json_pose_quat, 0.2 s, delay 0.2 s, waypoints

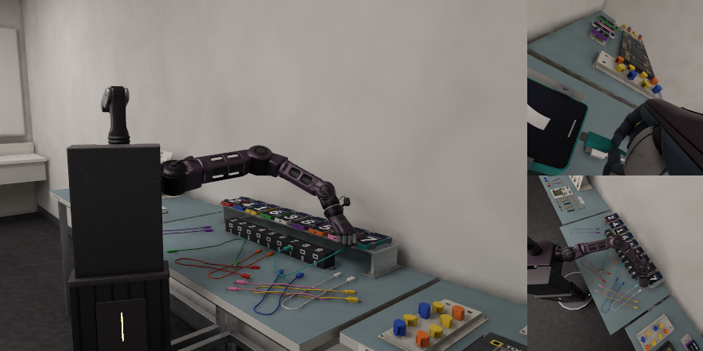R -108 -706 92, 1 -10 -99, -99 -16 0, 0, tips 13 32 90, 16 43 91, 6 38 53, -8 36 47, -18 35 43. Base. Camera -1368 -94 569, 95 -25 -17, -25 -97 1
{"arm": {"position": [-0.108, -0.706, 0.092], "rotation": [0.035, 0.759, -0.648, 0.039], "gripper": 0.000, "thumb": [0.013, 0.032, 0.090], "index": [0.016, 0.043, 0.091], "middle": [0.006, 0.038, 0.053], "ring": [-0.008, 0.036, 0.047], "little": [-0.018, 0.035, 0.043]}, "base": [0.000, 0.000, 0.000]}

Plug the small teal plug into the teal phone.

{"arm": {"position": [-0.106, -0.710, 0.092], "rotation": [0.035, 0.760, -0.648, 0.039], "thumb": [0.017, 0.046, 0.081], "index": [0.019, 0.030, 0.081], "ring": [-0.008, 0.035, 0.047], "little": [-0.018, 0.034, 0.043]}}
